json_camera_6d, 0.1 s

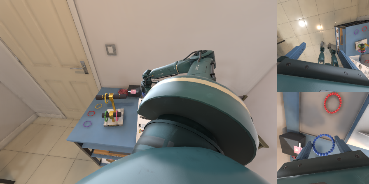R 62 30 763, 0 67 74, 35 70 -63, 77. L -539 122 78, 0 77 64, 51 -55 66, 110. Base. Head -59 40. Camera 644, 0 -77 -64
{"right": {"position": [0.062, 0.030, 0.763], "rotation": [0.938, -0.259, 0.231, 0.347, 0.697, -0.627], "gripper": 0.077}, "left": {"position": [-0.539, 0.122, 0.078], "rotation": [-0.860, -0.326, 0.393, 0.511, -0.548, 0.663], "gripper": 0.110}, "base": [0.000, 0.000, 0.000], "head": [-1.034, 0.691]}

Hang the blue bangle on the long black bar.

{"right": {"position": [0.035, 0.028, 0.737], "rotation": [0.951, -0.108, 0.290, 0.280, 0.697, -0.660], "gripper": 0.068}, "left": {"position": [-0.539, 0.122, 0.078], "rotation": [-0.860, -0.326, 0.393, 0.511, -0.548, 0.663], "gripper": 0.110}, "base": [0.000, 0.000, 0.000], "head": [-1.031, 0.691]}
